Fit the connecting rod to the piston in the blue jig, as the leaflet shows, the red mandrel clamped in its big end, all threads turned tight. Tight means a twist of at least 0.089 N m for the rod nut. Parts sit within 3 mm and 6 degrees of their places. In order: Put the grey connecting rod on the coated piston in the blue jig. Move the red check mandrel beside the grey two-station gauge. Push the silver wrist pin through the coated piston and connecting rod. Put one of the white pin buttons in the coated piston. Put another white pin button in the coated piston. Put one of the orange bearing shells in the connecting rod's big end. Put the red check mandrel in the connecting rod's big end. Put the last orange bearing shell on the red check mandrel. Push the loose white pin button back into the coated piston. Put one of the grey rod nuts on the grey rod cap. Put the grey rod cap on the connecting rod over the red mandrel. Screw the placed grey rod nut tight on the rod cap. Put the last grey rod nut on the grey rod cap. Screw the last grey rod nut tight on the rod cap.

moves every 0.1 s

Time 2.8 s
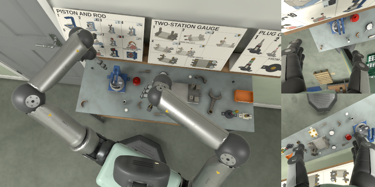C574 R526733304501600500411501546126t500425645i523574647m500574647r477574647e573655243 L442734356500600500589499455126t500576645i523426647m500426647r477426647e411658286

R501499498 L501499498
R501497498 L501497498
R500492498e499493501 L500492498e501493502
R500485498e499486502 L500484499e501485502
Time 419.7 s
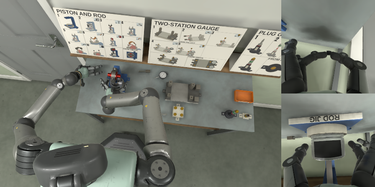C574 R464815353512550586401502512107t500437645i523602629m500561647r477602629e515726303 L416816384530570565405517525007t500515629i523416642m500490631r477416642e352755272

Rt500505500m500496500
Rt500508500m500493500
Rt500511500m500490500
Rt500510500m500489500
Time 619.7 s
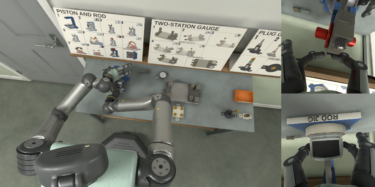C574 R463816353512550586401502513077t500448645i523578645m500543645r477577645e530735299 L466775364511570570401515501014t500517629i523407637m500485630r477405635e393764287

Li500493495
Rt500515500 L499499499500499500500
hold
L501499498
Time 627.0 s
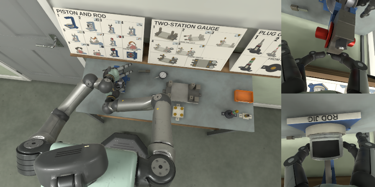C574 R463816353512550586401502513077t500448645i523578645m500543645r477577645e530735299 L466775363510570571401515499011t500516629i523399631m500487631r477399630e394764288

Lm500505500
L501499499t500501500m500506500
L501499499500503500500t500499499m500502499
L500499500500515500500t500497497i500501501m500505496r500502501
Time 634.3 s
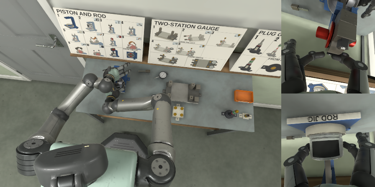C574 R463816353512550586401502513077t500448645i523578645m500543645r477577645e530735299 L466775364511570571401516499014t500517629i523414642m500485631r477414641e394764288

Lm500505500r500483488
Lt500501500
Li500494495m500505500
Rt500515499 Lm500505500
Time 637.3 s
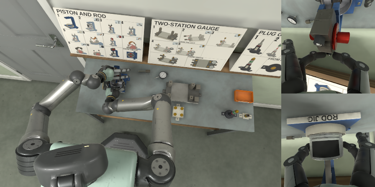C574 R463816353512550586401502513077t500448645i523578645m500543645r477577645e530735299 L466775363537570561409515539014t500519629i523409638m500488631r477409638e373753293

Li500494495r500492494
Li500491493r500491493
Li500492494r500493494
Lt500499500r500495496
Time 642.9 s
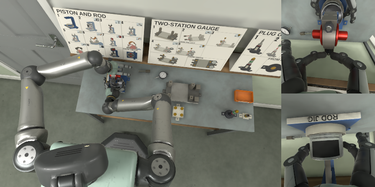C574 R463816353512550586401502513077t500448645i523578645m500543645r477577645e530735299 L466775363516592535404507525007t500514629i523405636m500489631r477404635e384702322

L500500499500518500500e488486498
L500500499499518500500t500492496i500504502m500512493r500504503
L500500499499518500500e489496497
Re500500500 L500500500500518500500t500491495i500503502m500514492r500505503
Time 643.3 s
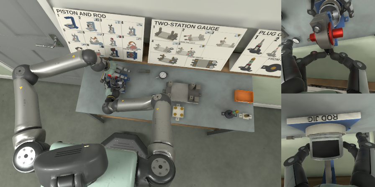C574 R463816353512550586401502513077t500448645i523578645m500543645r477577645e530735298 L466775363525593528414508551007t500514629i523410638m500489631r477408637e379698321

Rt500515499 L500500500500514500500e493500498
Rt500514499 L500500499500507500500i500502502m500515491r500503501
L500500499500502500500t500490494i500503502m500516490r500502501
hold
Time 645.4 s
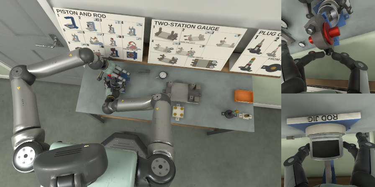C574 R463816353512550586401502513077t500448645i523578645m500543645r477577645e530735299 L466775363529592525422508562015t500517629i523399631m500485631r477398630e377698321

Lr500499499
Lr500498498
Lr500497497
hold
Lr500497497
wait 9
L500500498508497492500
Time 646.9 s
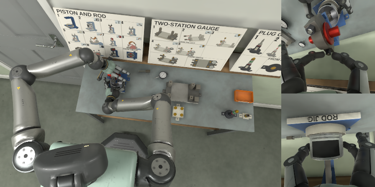C574 R463816353512550586401502513077t500448645i523578645m500543645r477577645e530735299 L466775363530592527422508562015t500517629i523398629m500485631r477400631e377698321

L500501497516493483500
L498501495519491480500
L498500496518492481500
Rt500514499 L499500497511495488500
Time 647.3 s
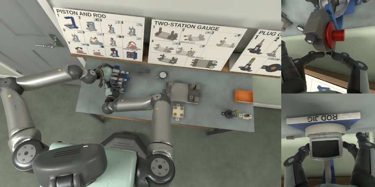C574 R463816353512550586401502513077t500448645i523578645m500543645r477577645e530735299 L466775363546573550418515555015t500517629i523398629m500485631r477400631e359709311

hold
hold
Rt500515499
hold
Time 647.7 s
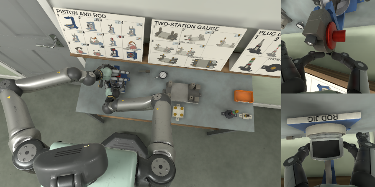C574 R463816353512550586401502513077t500448645i523578645m500543645r477577645e530735299 L466775363548570553418516554015t500517629i523398629m500485631r477400631e357711309

hold
Rt500514500 L500499498
hold
hold
Rt500515500
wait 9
Lt500498500m500502500r500498498
L501499499t500495500m500505500
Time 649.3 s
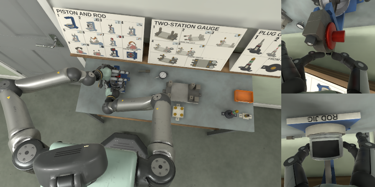C574 R463816353512550586401502513077t500448645i523578645m500543645r477577645e530735299 L466775363548570553418516554014t500517629i523398629m500485631r477400631e357711309

Lm500505500
Lt500496500m500505500
L501498499t500501500m500501499
Lt500495497i500503502m500510494r500498499
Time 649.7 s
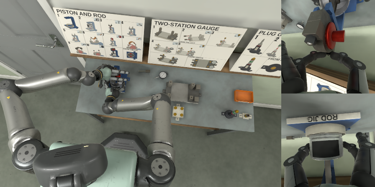C574 R463816353512550586401502513077t500448645i523578645m500543645r477577645e530735299 L466775363548570553418516554009t500514630i523398629m500488632r477401632e357711309

Lt500492494i500506505m500515490r500501501
Lt500494496m500511494r500503502
Lt500492495i500505504m500512493r500504503
Li500506504m500513493r500504503
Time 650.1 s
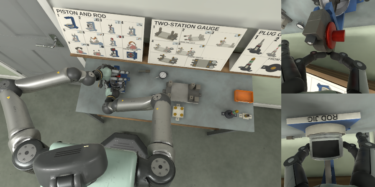C574 R463816353512550586401502513077t500448645i523578645m500543645r477577645e530735299 L466775363548570553418516554008t500514629i523403634m500489631r477403634e357711309

L501500500500506500500t500491495i500506504m500514492r500506504e498496500
L500499500500513500500t500491494i500505504m500515491r500506504
L500499500500515500500
L500500500500515500500t500490494i500505503m500516490r500506504
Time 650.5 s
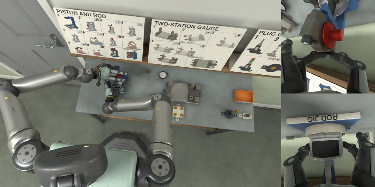C574 R463816353512550586401502513077t500448645i523578645m500543645r477577645e530735299 L466775363556570545427516566007t500514629i523409638m500489631r477409638e354709308

L500500500500516500500
L501500500500516500500t500490494i500504502m500518489r500505503
L501500500500516500500i500503502m500519488
L501500500500514500500t500489493i500503502r500503501
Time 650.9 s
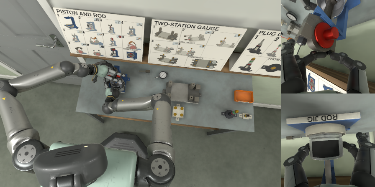C574 R463816353512550586401502513077t500448645i523578645m500543645r477577645e530735299 L465775363565570531444516582007t500513628i523414641m500489631r477414641e353708307

L501499500500509500500t500488493i500503502m500520487r500503501
hold
Lt500488492i500503501m500521485r500502501
hold
Lt500487492i500503501m500523484r500502502
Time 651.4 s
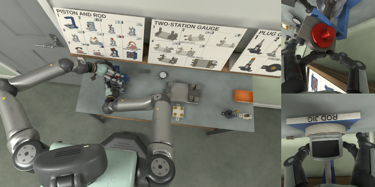C574 R463816353512550586401502513077t500448645i523578645m500543645r477577645e530735299 L465775363567570525451516586007t500513628i523418643m500488631r477417642e353707308

Lt500491495i500501501m500516490r500501501
Lt500498499i500499500m500504498r500500499
Lt500501500m500499500r500499499
hold
Lt500502500m500499500
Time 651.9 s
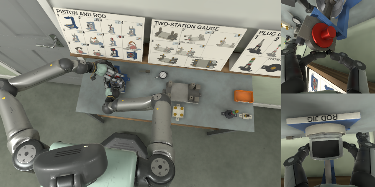C574 R463816353512550586401502513077t500448645i523578645m500543645r477577645e530735299 L465775363567570526451516586008t500514628i523418643m500488631r477417642e353707308

Lt500502500m500498500
L501500499t500503500m500497500
Lt500502500m500497500
hold
Li500490494r500491495
Li500488493r500489494
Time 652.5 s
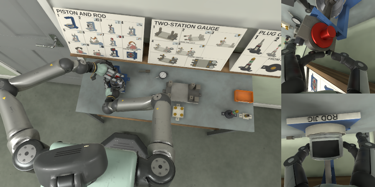C574 R463816353512550586401502513077t500448645i523578645m500543645r477577645e530735299 L466775363567570526451516586014t500516628i523416642m500485631r477416642e353707308

Lr500490494
hold
hold
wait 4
L502500499
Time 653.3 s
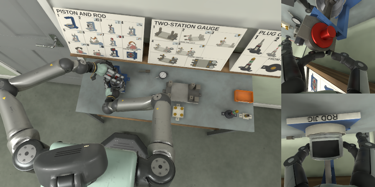C574 R463816353512550586401502513077t500448645i523578645m500543645r477577645e530735299 L466775363567570526451516586014t500516628i523406636m500485631r477406636e353707308

hold
hold
hold
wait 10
L502499497500480501500
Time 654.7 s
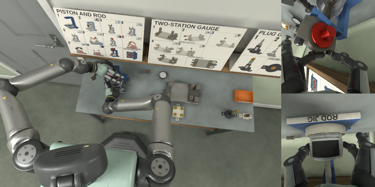C574 R463816353512550586401502513077t500448645i523578645m500543645r477577645e530735299 L466775363567570525451516586014t500516628i523406636m500485631r477406636e354707308

L503500496500461501500e508507504
Rt500514500 L504499495501453500500
Rt500515499 L505499497501454500500e539522518
L505498498501464500500e544529516
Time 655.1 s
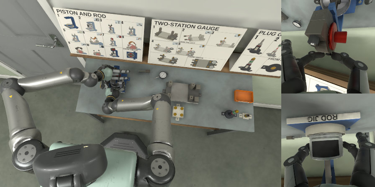C574 R463815353512550586401502513077t500448645i523578645m500543645r477577645e530735299 L466775363539570559410516541014t500516628i523406636m500484631r477406636e362713312

L504498498501473500500t500500501
L503498499501477500500t500500501
Rt500514500 L503498498501479500500e551505515
L503498499501483501500e545493516
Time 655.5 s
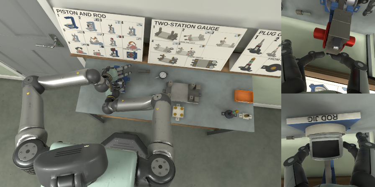C574 R463816353512550586401502513077t500448645i523578645m500543645r477577645e530735299 L466775363519570569402516510015t500517629i523406636m500484631r477406636e381719318

L502498499501491501500
Rt500515500 L501498499
hold
hold
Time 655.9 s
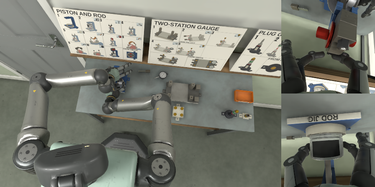C574 R463816353512550586401502513077t500448645i523578645m500543645r477577645e530735299 L466775363510570571401516499015t500517629i523406636m500484631r477406636e387718320

Lt500499499
hold
hold
hold
Lt500499499
hold
hold
hold
hold
Lt500499499
hold
hold
Lt500498500
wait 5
Lt500499500i500491493m500502500r500492493e500496501
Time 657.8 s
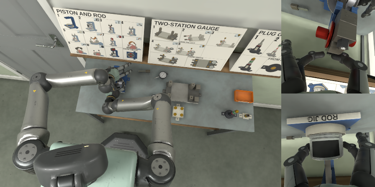C574 R463816353512550586401502513077t500448645i523578645m500543645r477577645e530735299 L466775363510570571401515499014t500516629i523406636m500484631r477406636e387717320

L500499498t500501500m500505500
Lm500505500e500495501
Lm500505500
Lm500506500
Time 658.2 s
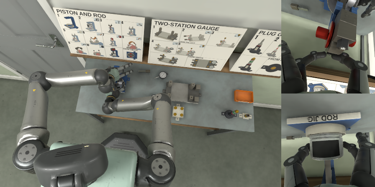C574 R463816353512550586401502513077t500448645i523578645m500543645r477577645e530735299 L466775363510570571401516499010t500517629i523399630m500489631r477398629e387715320

Rt500515499 Lm500505500
Lt500499500m500501499
Lt500496498i500500499m500505496r500500501
Rt500514499 Li500501501r500501502
L500499499500501500500t500495498i500502501m500506497r500503503
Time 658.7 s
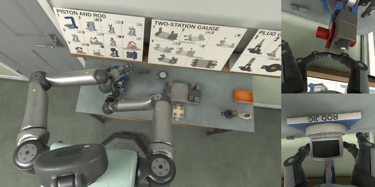C574 R463816353512550586401502513077t500448645i523578645m500543645r477577645e530735299 L466775363510570571401515499008t500517629i523400632m500491630r477397629e387715321

L499500499500507500500i500501500r500505504
L498500499500514500500i500501500
L498500499500518500500t500495498i500504503m500507497r500504504
L498500499500520500500i500503503m500508496r500505503
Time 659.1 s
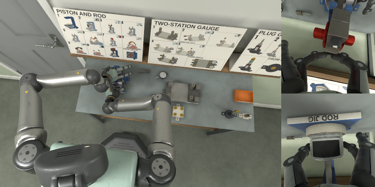C574 R463816353512550586401502512077t500448645i523578645m500543645r477577645e530735299 L466775363519570569402515512008t500516629i523402632m500491631r477402633e375714317

L499500499499520500500
L499500500500518500500i500503503m500509495r500503502
L500500500500511499500t500495498i500503502m500511494r500501501
Li500501501r500501501
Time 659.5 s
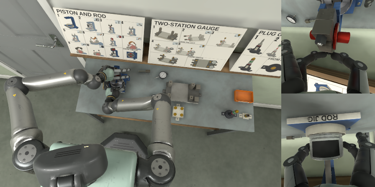C574 R463816353512550586401502513077t500448645i523578645m500543645r477577645e530735299 L466775363537570561409515538008t500516628i523406636m500490632r477406636e363712313

L501500500500501500500t500494498i500499499m500513493r500502502
Rt500515500 Lt500494497i500501500m500514492r500502502
Li500499499m500514491r500502502
Lt500495498m500511494r500502501
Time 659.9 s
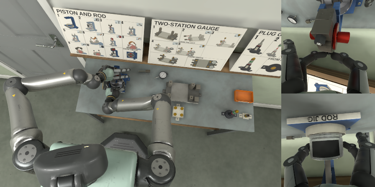C574 R463816353512550586401502513077t500448645i523578645m500543645r477577645e530735299 L466775363538570561409516539008t500515628i523409639m500490632r477408638e363712312

Lt500499499i500496497m500503498r500500499
Lt500501500m500499500r500498499
hold
Lt500502500m500499500
Lt500502500m500498500
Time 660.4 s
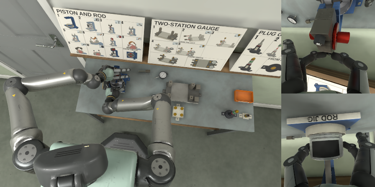C574 R463816353512550586401502513077t500448645i523578645m500543645r477577645e530735299 L466775363538570561409516539010t500516628i523408638m500488631r477406637e363712312

Lt500503500m500497500r500501500
Lt500501500
Lm500498500
Lt500499500i500495496m500498500r500500499
Li500492494r500491493
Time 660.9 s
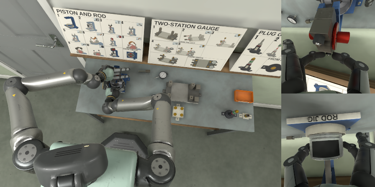C574 R463816353512550586401502513077t500448645i523578645m500543645r477577645e530735299 L466775363538570561409516539015t500518628i523407637m500486631r477412640e363712312

Lr500488490
Li500493494m500500499r500489492
Li500496497
Lt500499501i500496496
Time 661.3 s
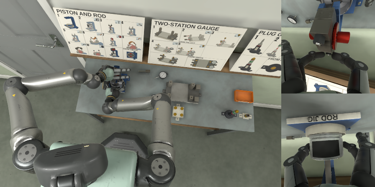C574 R463816353512550586401502513077t500448645i523578645m500543645r477577645e530735299 L466775363538570561409516539015t500517628i523402633m500485631r477403634e363712312

Lr500496496
Li500497497r500496496
hold
hold
Lr500494494
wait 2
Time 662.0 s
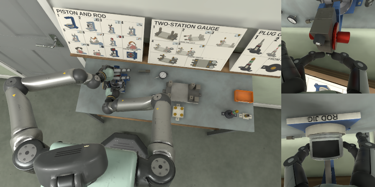C574 R463816353512550586401502513077t500448645i523578645m500543645r477577645e530735299 L466775363538570561409516539014t500516629i523398629m500485630r477401633e363712312

L502499499491495505500r500496496e524480517
L503498500483489510500
Rt500514500 L503497502478485512500e556472526
Rt500515500 L502497501476484511500e555468520
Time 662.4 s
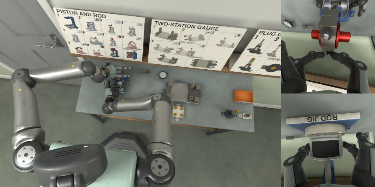C574 R463816353512550586401502513077t500448645i523578645m500543645r477577645e530735299 L466775364522585548404512524014t500516629i523398629m500485630r477402633e378703321

L501496500484489508500
L500496499493495504500r500496496
L499498498
hold
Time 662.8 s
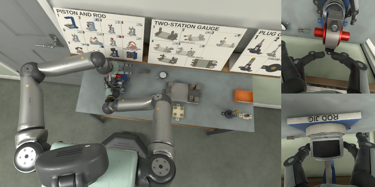C574 R463816353512550586401502513077t500448645i523578645m500543645r477577645e530735299 L466775363512592536401508513014t500516629i523398629m500485630r477402633e387697323

hold
Lr500496496
hold
hold
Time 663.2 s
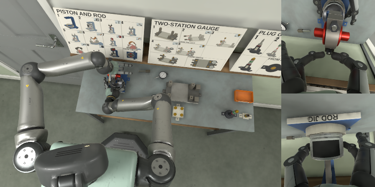C574 R463816353512550586401502513077t500448645i523578645m500543645r477577645e530735299 L466775363512592536401508513014t500516629i523398629m500485630r477402633e388697323

hold
Lr500496496
hold
hold
hold
Lr500496496
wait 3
L500500498t500496500m500503500r500495495e502496500
L500500497t500495500m500505500e500493501
Le502495500
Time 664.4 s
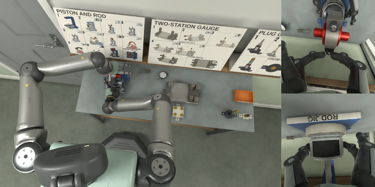C574 R463816353512550586401502513077t500448645i523578645m500543645r477577645e530735299 L466775363512592537401507513010t500515629i523398629m500487631r477403634e388695323

Lt500500499m500505500
Lt500498498m500504498
Lt500492494i500504504m500512492r500498498
Li500506505r500500499
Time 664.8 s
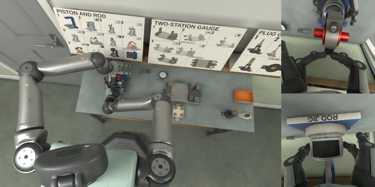C574 R463816353512550586401502513077t500448645i523578645m500543645r477577645e530735299 L466775363512592536401508513008t500514629i523399630m500489631r477403634e388695324

Lt500490494m500513492r500501501
Li500506504r500501501
L500499499500501500500t500489494i500506505m500514491
L500499499500508500500i500507505m500515490r500501500e494496499
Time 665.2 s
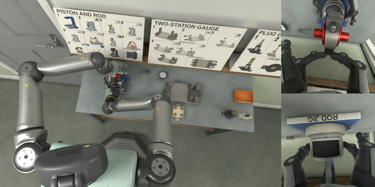C574 R463816353512550586401502513077t500448645i523578645m500543645r477577645e530735299 L466775363512592536401508513007t500514629i523405636m500489631r477405636e387695323

Rt500515499 L500500499500515500500
L500500499500517500500t500488493i500502501m500517489r500501501
L499500499500517500500t500488492i500502501r500506504
Rt500514500 L500500499500518500500t500487492i500503502m500518488
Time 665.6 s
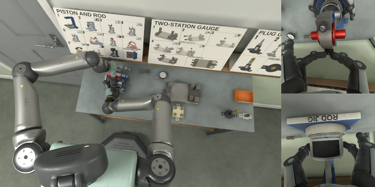C574 R463816353512550586401502513077t500448645i523578645m500543645r477577645e530735299 L466775363520592533407508536008t500514629i523410639m500489631r477407637e382694322

L500500499500519500500i500505503m500519487r500503502
L500500499500518500500t500487491m500520486r500503502
Rt500515499 L500500499500517500500
L500500499500511500500t500486491i500503501m500522485r500503502
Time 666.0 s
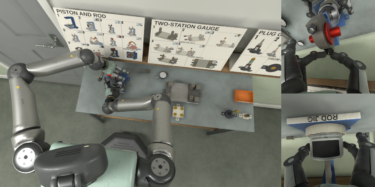C574 R463816353512550586401502513077t500448645i523578645m500543645r477577645e530735299 L466775363529592526421508561008t500514629i523415642m500488631r477413641e377694321

hold
Rt500514500 Lt500485490i500504502m500523483r500502501
Lt500484489i500504502m500524482
hold
Rt500515500 Li500503501r500502501
Lt500488492m500519487
Rt500515499 Lt500496497i500499500m500507496r500501500
